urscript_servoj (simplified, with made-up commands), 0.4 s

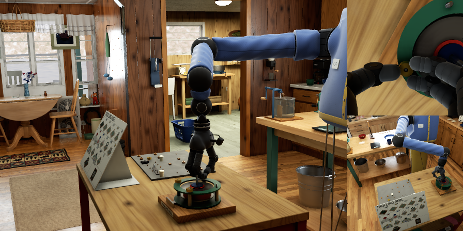R joints 90 15 -104 96 -78 0 130, 722 45 936, -3 -2 -100, 76 65 -4, 10, tips 0 -18 158, 15 15 160, -15 13 159. Torso joints 802. Base. Camera 1013 1394 1396, -13 -98 -17, -99 14 -3
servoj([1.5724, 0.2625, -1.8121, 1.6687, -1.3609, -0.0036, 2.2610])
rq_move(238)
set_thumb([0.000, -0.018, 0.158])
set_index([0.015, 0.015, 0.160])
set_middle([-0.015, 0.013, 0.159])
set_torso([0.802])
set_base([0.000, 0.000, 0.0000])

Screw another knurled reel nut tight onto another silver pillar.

servoj([1.5424, 0.2851, -1.7494, 1.6684, -1.3901, -0.0063, 2.9400])
rq_move(255)
set_thumb([0.000, -0.016, 0.157])
set_index([0.015, 0.014, 0.159])
set_torso([0.792])
set_base([0.000, 0.000, 0.0002])
